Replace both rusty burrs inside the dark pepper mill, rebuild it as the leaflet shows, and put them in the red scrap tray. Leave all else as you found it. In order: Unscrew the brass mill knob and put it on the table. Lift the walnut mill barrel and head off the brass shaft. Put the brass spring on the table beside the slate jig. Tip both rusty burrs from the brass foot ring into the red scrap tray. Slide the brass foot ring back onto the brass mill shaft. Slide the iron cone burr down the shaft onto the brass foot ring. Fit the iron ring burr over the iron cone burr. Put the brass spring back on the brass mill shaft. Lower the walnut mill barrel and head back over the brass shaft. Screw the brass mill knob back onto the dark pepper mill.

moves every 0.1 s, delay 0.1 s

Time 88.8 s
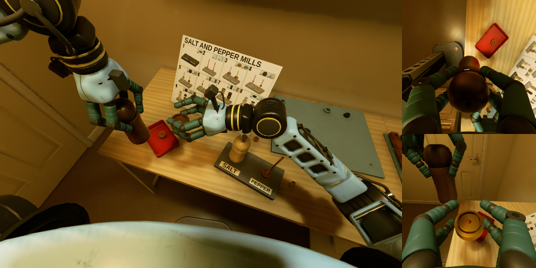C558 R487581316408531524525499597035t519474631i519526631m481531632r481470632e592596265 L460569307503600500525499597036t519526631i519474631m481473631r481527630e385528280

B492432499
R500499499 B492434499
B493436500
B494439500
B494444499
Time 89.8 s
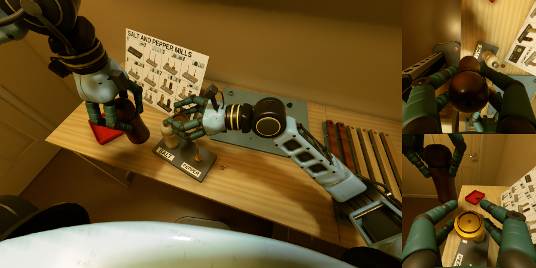C558 R487581316408530524525500597035t519474631i519526631m481531632r481470632e594596264 L459569307503600500525499597036t519526631i519474631m481473631r481527630e387528279

B498485500
hold
hold
hold
hold
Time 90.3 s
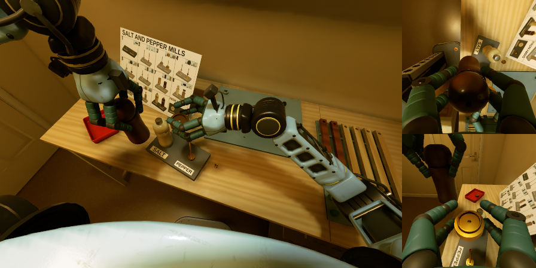C558 R487581316408531524525500597035t519474631i519526631m481531632r481470632e595596264 L459569307503600500525499597036t519526631i519474631m481473631r481527630e388528279

hold
hold
hold
hold
hold
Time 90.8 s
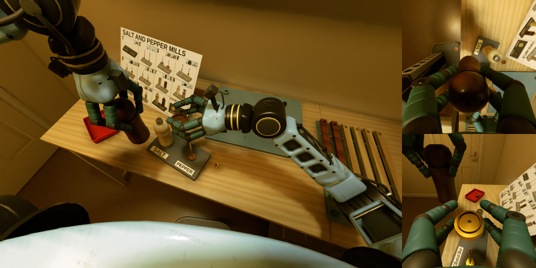C558 R487581316408531524525500597035t519474631i519526631m481531632r481470632e595596264 L459569307503600500525499597036t519526631i519474631m481473631r481527630e388528279

R504504498
R508509498
R510512498
R510512498
R507508498
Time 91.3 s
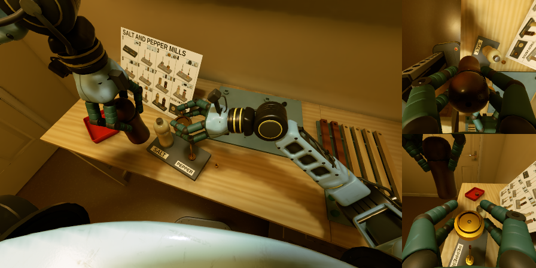C558 R489585316408531524525500597035t519474631i519526631m481531632r481470632e597597262 L459569307503600500525499597036t519526631i519474631m481473631r481527630e388528279

hold
hold
hold
R498499499
R496500500
hold
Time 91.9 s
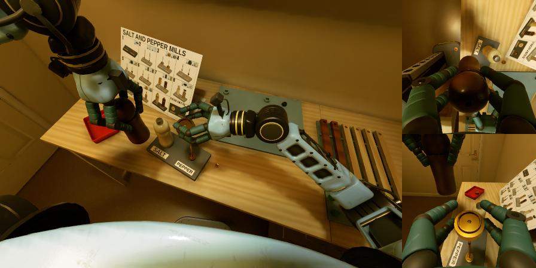C558 R490586316408531524525500597035t519474631i519526631m481531632r481470632e598597260 L459569307503600500525499597036t519526631i519474631m481473631r481527630e388528279

hold
hold
hold
R504508497
R507518496
R510525496
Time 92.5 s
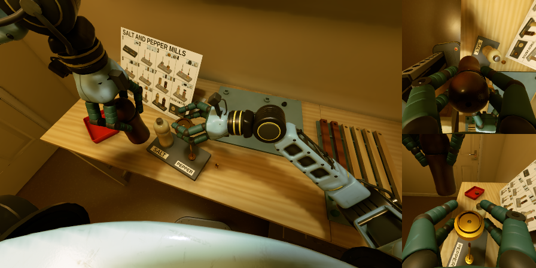C558 R490588316408531524525500597035t519474631i519526631m481531632r481470632e599598259 L460569307503600500525499597036t519526631i519474631m481473631r481527630e388528279

R511525496
R508520497
R504515498
R501511499
R500511499
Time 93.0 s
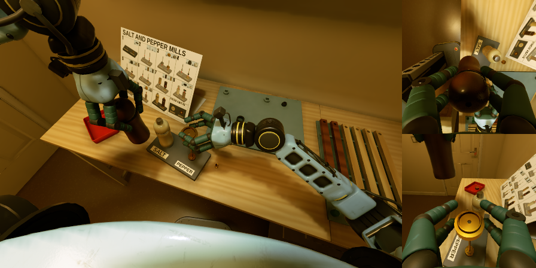C558 R493597315408530524525499597035t519474631i519526631m481531632r481470632e601599254 L459569307503600500525499597036t519526631i519474631m481473631r481527630e388528279

R501512498
R501513498
R501515499
R500519499
R500530499
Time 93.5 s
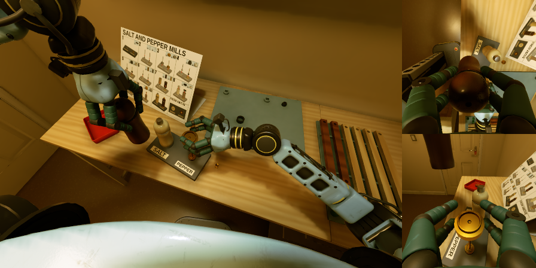C558 R493604315408531524525499597035t519474631i519526631m481531632r481470632e600600252 L459569307503600500525499597036t519526631i519474631m481473631r481527630e388528279

R500541498
R501550499
R501553499t500493500i500507500m500463485r500536485
R501549498t500486500i500514500m500470489r500529489
R501541498t500487500m500471489r500527490
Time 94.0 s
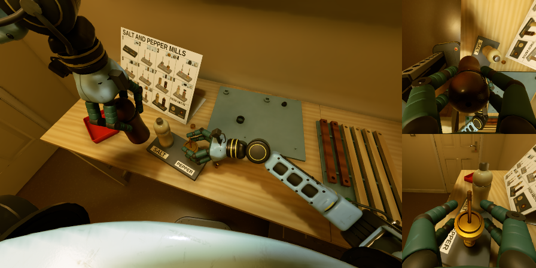C558 R493623315408530524525500597042t519471631i519529631m481531632r481470632e596604247 L459569307503600500525499597036t519526631i519474631m481473631r481527630e388528279

R501531499m500473490r500526491
R501522499m500474491r500525491
R501516499m500476492r500523492
R501512498m500478493r500522493
Rm500479493r500520494
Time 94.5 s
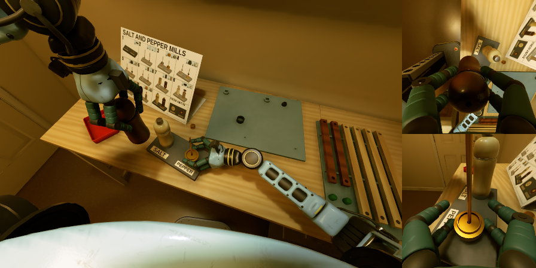C558 R493635315408530524525500597063t519460631i519539631m481531631r481469631e593607245 L460569307503600500525499597036t519526631i519474631m481473631r481527630e388528279

R501503499m500481494r500519495
Rm500482495r500517495
Rm500483496r500516496
Rm500485496r500514496
Rm500487497r500513497
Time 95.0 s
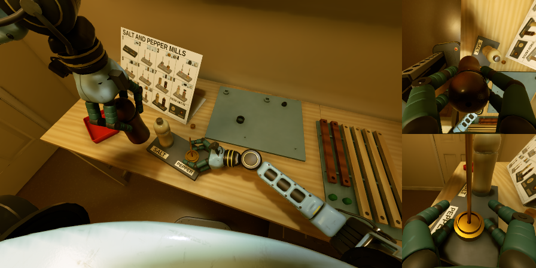C558 R493637315408531524525500597063t519460631i519540631m481532630r481467630e593607245 L460569307503600500525499597036t519526631i519474631m481473631r481527630e388528279

Rm500488497r500511497
Rm500490498r500510498
Rm500491499r500508499
Rm500493499r500507499
Rm500494499r500505499
Rm500496500r500504500
Rm500497500r500502500
Rm500499500r500501500
Rm500499500r500500501
Rm500501500r500499501
Rm500502500r500498500
Rm500503500r500497500
Rm500505501r500495500
Rm500505501r500495500
Rm500504500
hold
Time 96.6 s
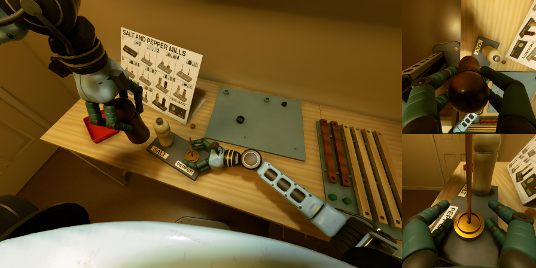C558 R493637315408531524525500597063t519460631i519540631m481537631r481462631e593607245 L460569308503600500525499597036t519526631i519474631m481473631r481527630e388528279

hold
Rm500501500
R501499498
R506494497
R515488495t500505500i500496500m500495500r500505500
R531479494500502500500t500512500i500489500m500488500r500512500
R547472495500504500500t500512500i500488500m500488500r500512500
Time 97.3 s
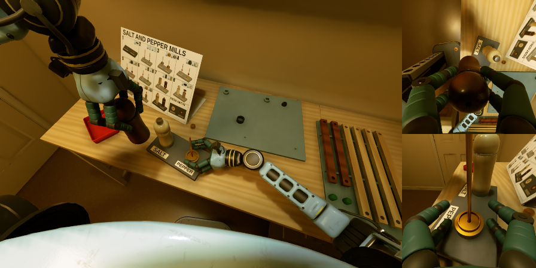C558 R495635315408531524525499597062t519461631i519539631m481539631r481461631e595606244 L460570308503600500525499597036t519526631i519474631m481473631r481527630e388528279

R559476507499512500500t500510500i500488500m500489500r500511500
R564486522499520500500t500506499i500491498m500491498r500509498e532476481
R565496535498527500500t500503500i500496500m500497500r500503500
R565501542498530499500t500506499i500490498m500491498r500509498
R566502544499532499500t500500501i500500501m500500501r500500501
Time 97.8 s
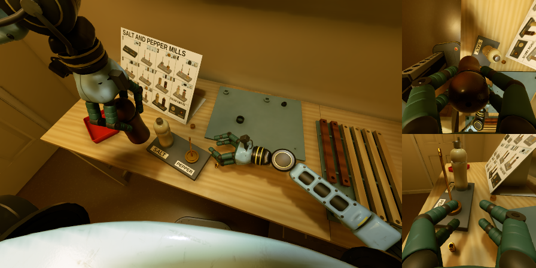C558 R519628321415532542545501589033t519475631i519525631m481525630r481476630e609597236 L459570308503600500525499597036t519526631i519474631m481473631r481527630e388529279

R566503544499532499500t500499500i500501500
R565502544499532499500
R565501545499532499500t500499500
R566502545499532499500
R568504545499533499500
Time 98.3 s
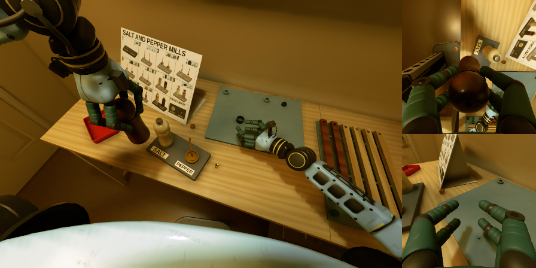C558 R550628343446535577582502557032t519475631i519524631m481524631r481476631e609597232 L459570308503600500525499597036t519526631i519474631m481473631r481527630e388529279

R568505544498534499500
R568505544498534499500
R567505543497534499500
R566505543498534498500
R564504542498533498500
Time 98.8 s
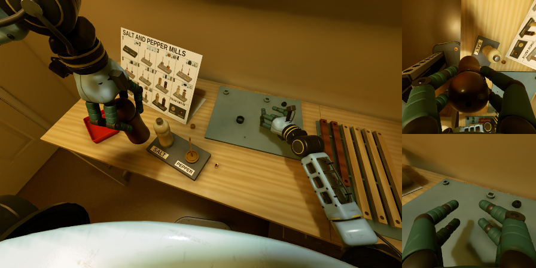C558 R577630362483537591598502517033t519475631i519524631m481524631r481476631e592609235 L459570308503600500525499597036t519526631i519474631m481473631r481527630e388528279

R559504540498531499500
R546503532498525499500
R531503522498518500500
R517502512498511500500
R508500505499506500500
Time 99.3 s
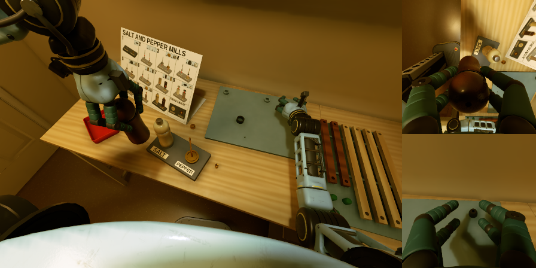C558 R601631378520540590598501478033t519475631i519524631m481524631r481476631e574611253 L459570307503600500525499597036t519526631i519474631m481473631r481527630e388528279

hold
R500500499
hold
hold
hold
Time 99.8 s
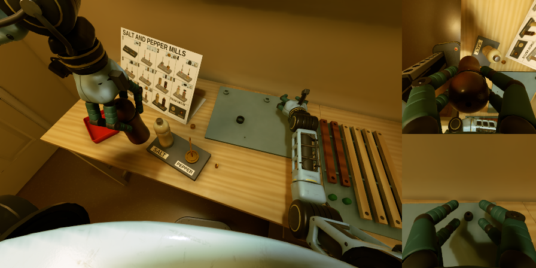C558 R603632380525541588596500473033t519475631i519524631m481524631r481476631e571610257 L459570307503600500525499597036t519526631i519474631m481473631r481527630e388529279

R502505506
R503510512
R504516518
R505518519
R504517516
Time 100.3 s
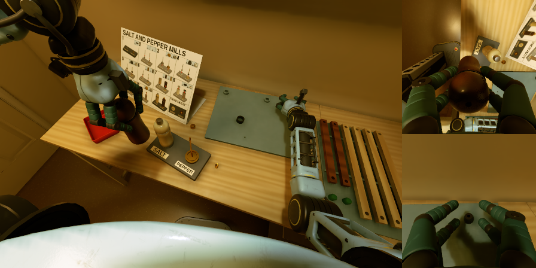C558 R604635384525541588596500473033t519475631i519524631m481524631r481476631e572608261 L459570307503600500525499597036t519526631i519474631m481473631r481527630e388529279

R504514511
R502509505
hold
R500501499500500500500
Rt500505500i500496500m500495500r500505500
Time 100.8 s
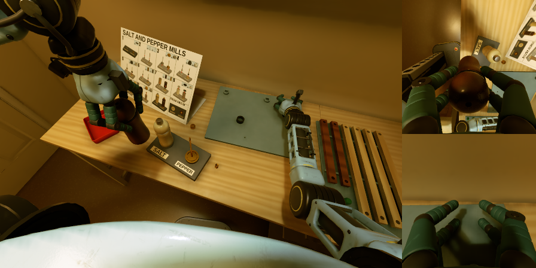C558 R605640389525540588596500473033t519475631i519524631m481524631r481476631e573604267 L459570307503600500525499597036t519526631i519474631m481473631r481527630e388529279

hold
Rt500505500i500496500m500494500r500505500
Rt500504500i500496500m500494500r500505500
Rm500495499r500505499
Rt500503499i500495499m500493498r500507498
